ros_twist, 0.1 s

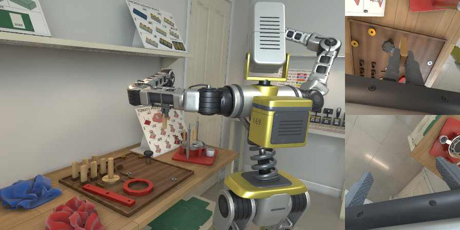R 378 -244 518, 0 0 -100, 0 100 0, 110. L 459 284 265, 0 1 -100, -77 -64 0, 11. Base. Camera -788 583 522, 95 -26 -20, -26 -97 4

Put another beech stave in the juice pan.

right_twist: {linear: {x: 0.000, y: 0.000, z: 0.000}, angular: {x: 0.00, y: 0.00, z: 0.00}}
right_gripper: {position: 0.110}
left_twist: {linear: {x: 0.046, y: -0.272, z: 0.009}, angular: {x: 0.00, y: 0.00, z: 0.00}}
left_gripper: {position: 0.000}
cmd_vel: {linear: {x: 0.000, y: 0.000}, angular: {z: 0.00}}
